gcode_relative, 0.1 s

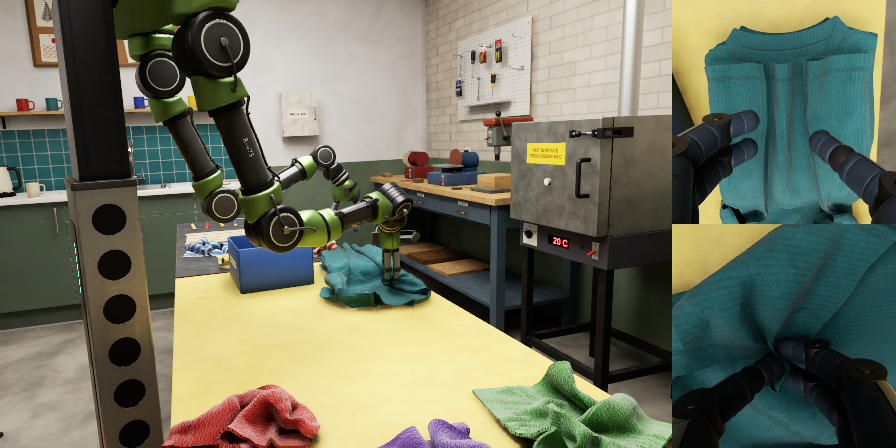R 565 -122 839, 0 0 -100, -40 -92 0, 0, tips 0 -8 145, 12 5 146, -12 4 148. L 601 147 941, 0 0 -100, 89 -46 0, 36, tips 0 27 145, 12 -26 146, -12 -26 147. Base. Camera -231 -1195 1227, 50 85 -17, 86 -51 -4

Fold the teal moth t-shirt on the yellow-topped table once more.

T1 G91 G1 X-1.0 Y0.2 Z3.0 A0.0 B0.0 C0.0 S0.1
T2 G91 G1 X0.0 Y0.0 Z0.0 A0.0 B0.0 C0.0 S36.5
